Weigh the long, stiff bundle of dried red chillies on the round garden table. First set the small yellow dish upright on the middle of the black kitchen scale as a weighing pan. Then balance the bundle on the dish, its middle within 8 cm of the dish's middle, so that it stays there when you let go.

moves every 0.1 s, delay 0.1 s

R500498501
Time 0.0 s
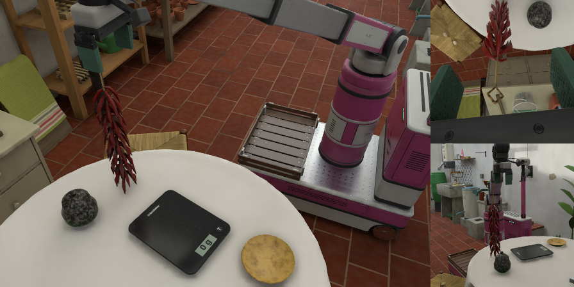C542 R448585407500600500462500407094e465545422

R506504499498500501500
R515514497496500502495
R526524494494500502500
R533531492492500503492
R536535491491500504500
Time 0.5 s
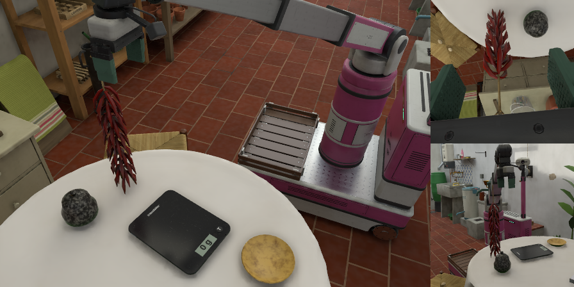C542 R457594404497600492462491408081e476554424

R536536492490500504492
R537536491490500504500
R538535491490500504493
R537535491491500504500
R537536491491500504492
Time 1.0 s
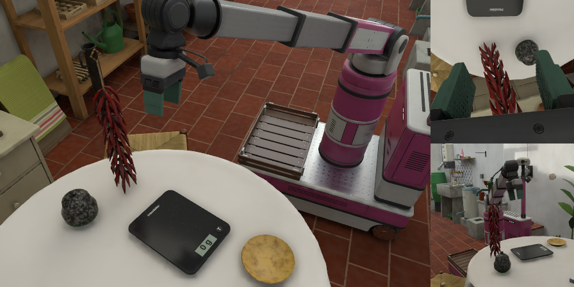C542 R476614399490596475464473411066e498574428

R538535491491500503500
R538535492491500503492
R537535492491500504500
R538534492491500504492
R538534493491500503500
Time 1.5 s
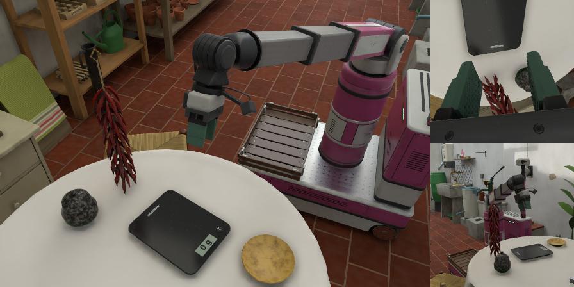C542 R496633394483590460466457416042e521595431

R539534492491500503493
R539534493491500504500
R539534494491500504489
R539533493491499504500
R538533493491500503500
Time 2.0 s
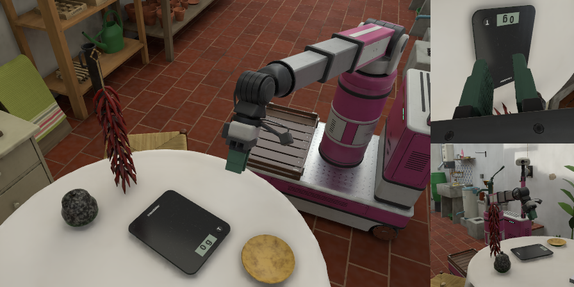C542 R516652390478582447469442424024e543616435

R539533493491500503500
R539533493491500504500
R538534492491500504500
R535534491491500503500
R526531489493499502500
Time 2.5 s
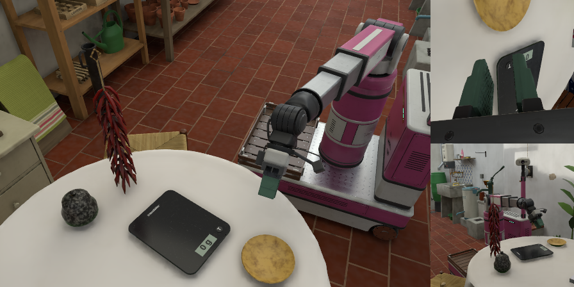C542 R536670385473570434473429435024e564638438

R515525487495500502500
R506515489
R502506495
hold
hold
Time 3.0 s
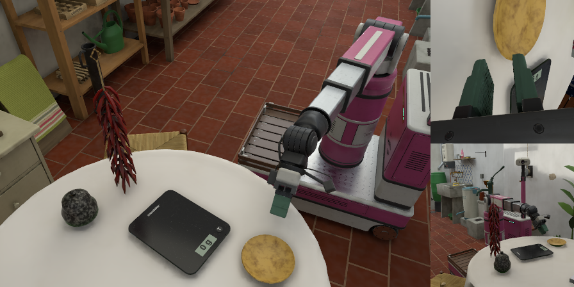C542 R540678381471567431474426438024e568646435

hold
hold
R499497502
hold
R499497502
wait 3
R499506492500499500500
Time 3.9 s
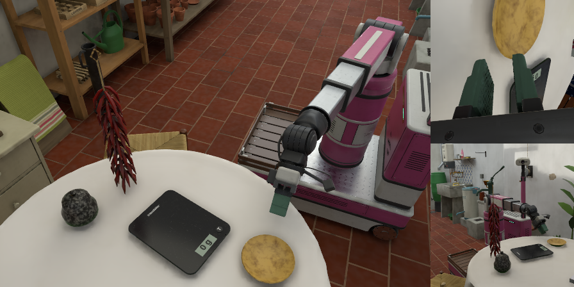C542 R540678381471567431474426438024e567646436

R498514483
R497517479
R496515482499500500500
R496512485
R496510487
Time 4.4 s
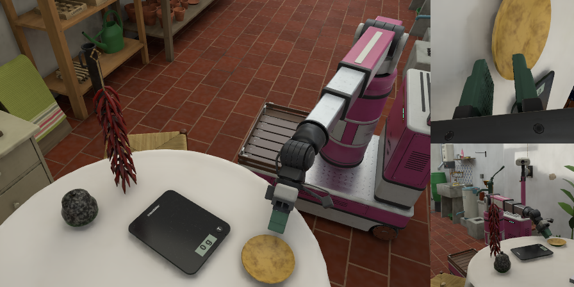C542 R538686372472567431475425438024e565653427

R496506489
R496503491
R497500494
hold
hold
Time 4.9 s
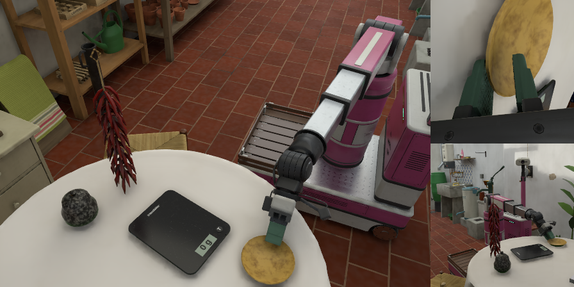C542 R537688367472567431475425438024e564655423

R500498502500500500476
hold
hold
hold
hold
hold
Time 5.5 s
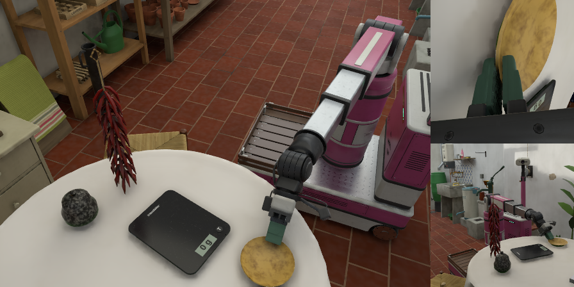C542 R537688368472567431475426438006e564655423

R500495500
R500489501
R500482501
R500476501
R500477501
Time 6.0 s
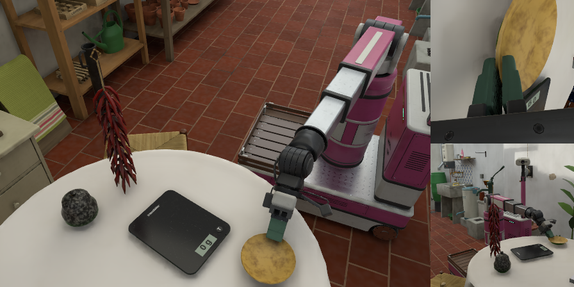C542 R537682368472567431475426438006e564650423

R500486501
hold
hold
hold
R484497508499501500500
R467496515499503500500
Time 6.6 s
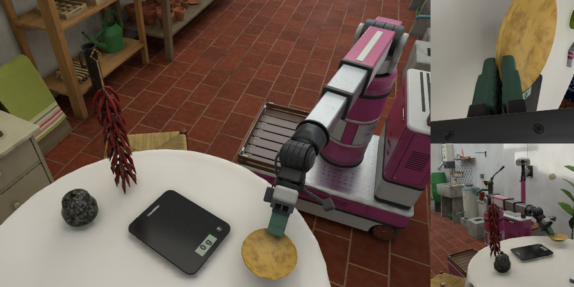C542 R536679368472567431475426438006e562647424

R454496521499504501500
R449496524499505501500
R446496525499505501500
R446496525499505500500
R446495525499505500500
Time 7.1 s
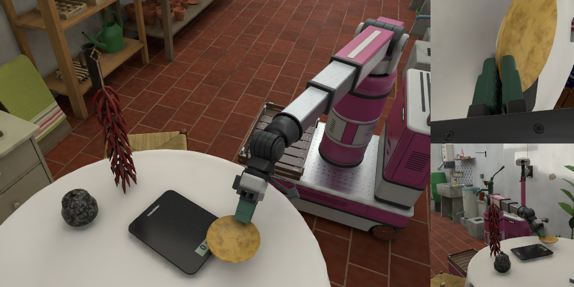C542 R511678379466566432471425441006e541647432

R446495525499506501500
R448497524499505501500
R453500522499505501500
R465508516
R479515510499502500500
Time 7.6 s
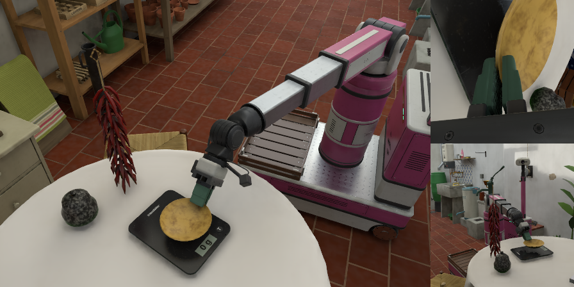C542 R485678390460565435466424445006e521648440

R492516505499501500500
R498512502
R500506501
hold
hold
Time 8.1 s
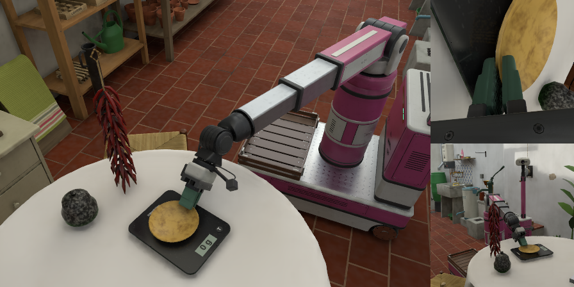C542 R482685392459564435466423446006e519653441

hold
hold
R500499501500500500510
R500499501500500500508
hold
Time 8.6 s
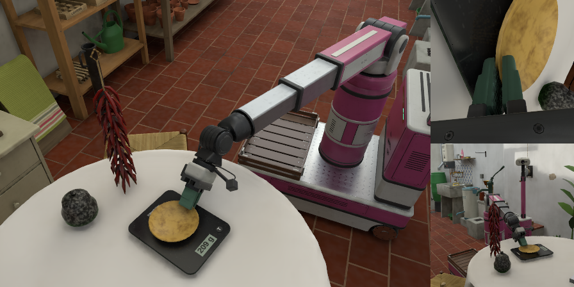C542 R482685392459564435466423446016e519653441

hold
R501497501
R501493503
R504488507
R508482515
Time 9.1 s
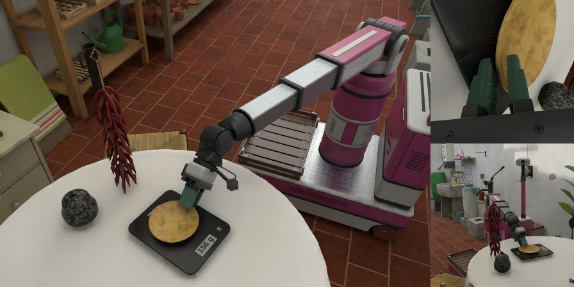C542 R482684392459564435466423446014e520652442

R510478520497502497500
R505479521491504493500
R499483519487506490507
R495486516486506489500
R493487514485506489511
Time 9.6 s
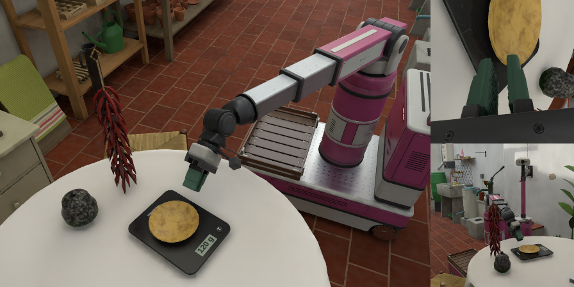C542 R484675402462560429454421458021e521646454

R491488514485507489500
R490488514485507489510
R488488514485506489500
R486489515485506489510
R485489516485507489500
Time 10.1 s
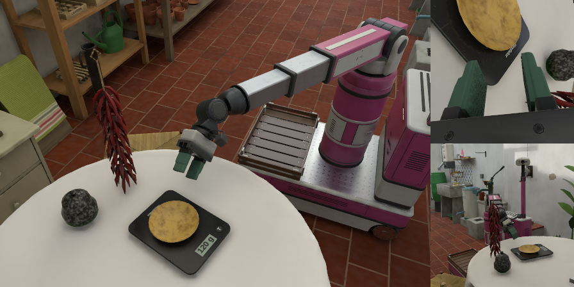C542 R479669408464547419435425485050e515647465

R484488517485507489510
R483487518485506489500
R482486519485506489510
R481486521485507489500
R481486521485507489510
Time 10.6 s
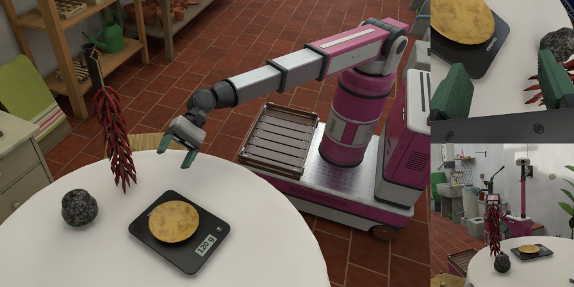C542 R471664416463533413422438510070e510648473

R480486522485507489500
R480485521485506488514
R481486522485506488500
R482486521485507489500
R484487520485507489500
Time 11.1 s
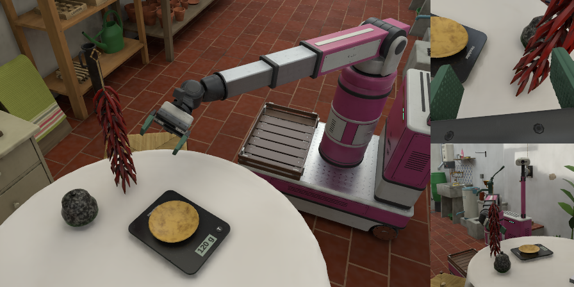C542 R460657428457517411413464535094e502649485

R484487520485507489500
R485487519485506489500
R486488517486506490500
R487489515487506491500
R491492511491504493500
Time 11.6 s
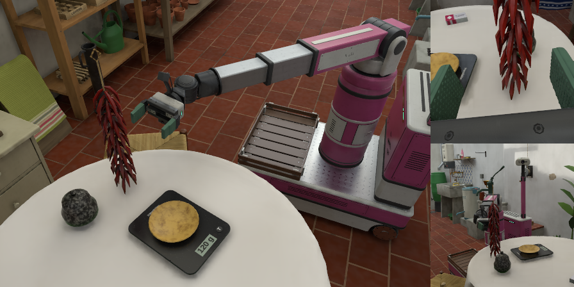C542 R452651437449503414414493551094e499650492

R496495506495502497500
hold
hold
hold
hold
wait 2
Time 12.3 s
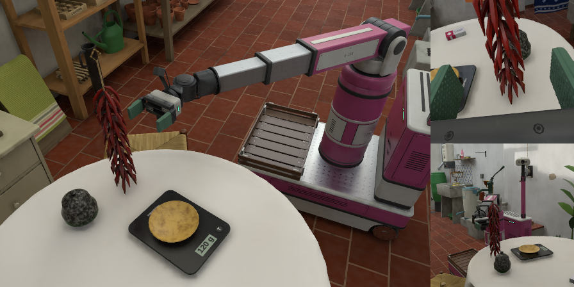C542 R450650439446500416416500554094e498650493

hold
R495498491
R488498480
R482499471
R480499470
R482498472500500499500
R484498475
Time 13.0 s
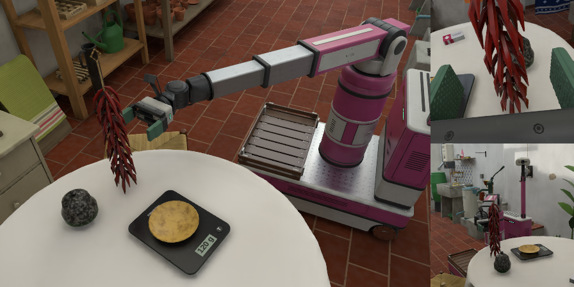C542 R443650427446500416416500554094e490650480

R485498477
R485499478
R487498481
R489498484
R494498491
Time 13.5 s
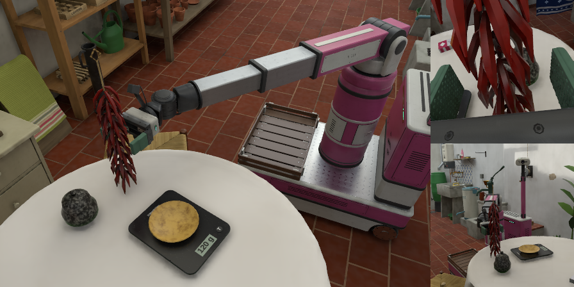C542 R436650415446501416416500554094e482649469

R498499497
hold
R500498501500500500460
R500498501500500500460
R500498501500500500460
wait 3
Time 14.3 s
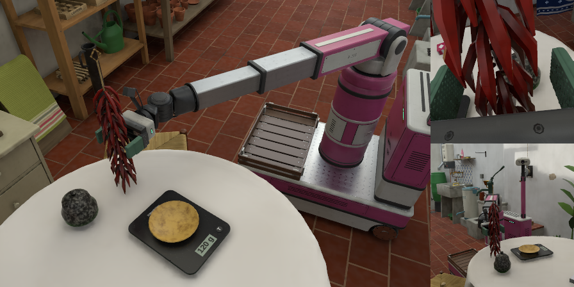C542 R435650413447501416416500553094e482649468

R500498501500500500460
R500499501500500500460
R500499501500500500490
R500498501500500500490
R500495501500500501490
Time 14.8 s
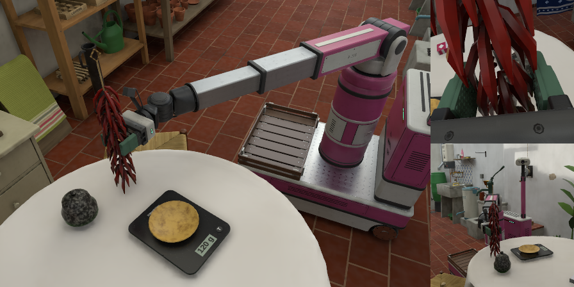C542 R435650413447501415415500553054e482649468

R500488501500500501490
R500479501500500500490
R500471501
R500474501
R500484501
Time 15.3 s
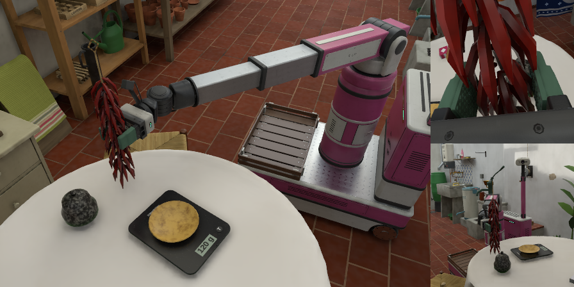C542 R434641413447501415415500553054e482641468

hold
hold
hold
hold
hold
R505500497506499497500
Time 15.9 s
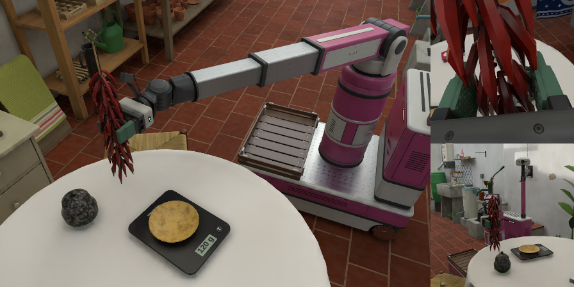C542 R434639413447501415415500553054e482640468

R509501494512499494500
R511501492516499492500
R512502491516499491500
R513504490516498491500
R515507488517498491500
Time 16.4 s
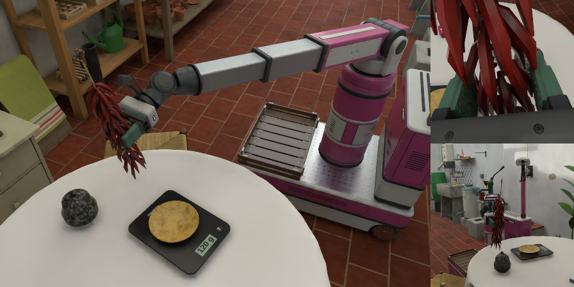C542 R440641408451529418414498551054e485630463

R518508486517498491500
R520511485517499491500
R520513485517499491500
R522515483517499491500
R522516482516498491500
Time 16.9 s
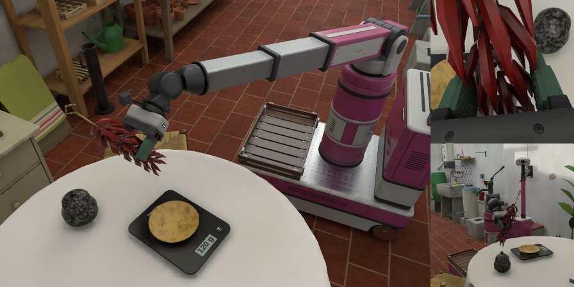C542 R450649400460560431412497548054e489622449

R523517482516498492500
R522517484516498492500
R521517485517498491500
R519516486517498491500
R518516487517499491500
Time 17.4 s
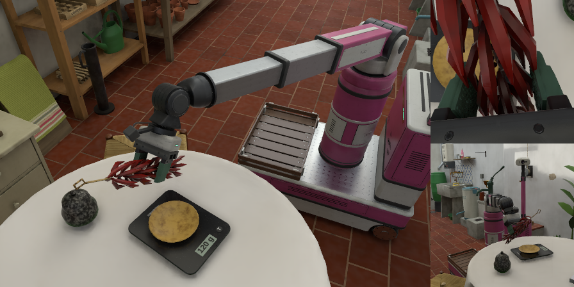C542 R462659391473583452410496544054e493621432

R518516488516499491500
R517516489516498491500
R516515489517498491500
R515516490517498491500
R514517491516498491500
